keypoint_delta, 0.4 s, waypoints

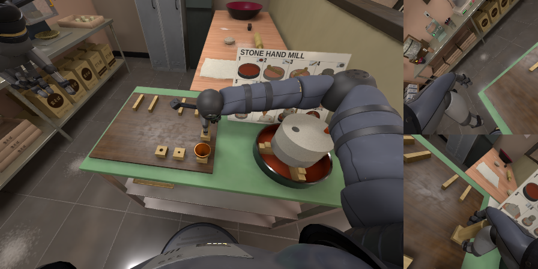R 20 452 395, -1 100 -6, 14 6 99, 38, tips 15 20 125, 23 73 126, 6 73 126, -10 40 66, -21 39 60. L -377 228 326, 19 98 -8, 95 -20 -24, 81, tips 15 1 124, 24 -95 126, 6 -95 125, -10 -40 66, -21 -39 60. Base. Head -7 52. Camera 530, 0 78 62, 100 0 0

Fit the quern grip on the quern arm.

R498507500501501512498499488t500502500i500491500m500491500r500500500l500500500 L500500500504499499496501501t500500500i500500500m500500500r500500499l500500500 B500500500
